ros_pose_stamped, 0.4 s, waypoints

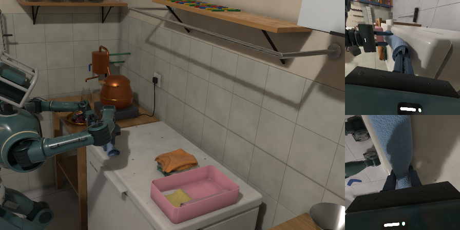R 480 -73 18, 0 1 -100, 100 2 0, 32. L 480 108 31, 0 -92 -39, 14 39 -91, 3. Base. Camera -165 -1620 927, 51 77 -39, 85 -53 8
right_pose: {position: {x: 0.4801, y: -0.0733, z: 0.0181}, orientation: {x: -0.699, y: -0.715, z: -0.004, w: 0.000}}
right_gripper: {position: 0.0321}
left_pose: {position: {x: 0.4799, y: 0.1083, z: 0.0307}, orientation: {x: 0.059, y: 0.831, z: -0.551, w: 0.036}}
left_gripper: {position: 0.0029}
base: {forward: 0.0000, left: 0.0000, turn_left: 0.000}

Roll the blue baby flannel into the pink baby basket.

right_pose: {position: {x: 0.4802, y: -0.0734, z: 0.0180}, orientation: {x: -0.699, y: -0.715, z: -0.005, w: 0.001}}
right_gripper: {position: 0.0266}
left_pose: {position: {x: 0.4799, y: 0.1083, z: 0.0308}, orientation: {x: 0.060, y: 0.831, z: -0.551, w: 0.037}}
left_gripper: {position: 0.0000}
base: {forward: 0.0000, left: 0.0003, turn_left: 0.000}
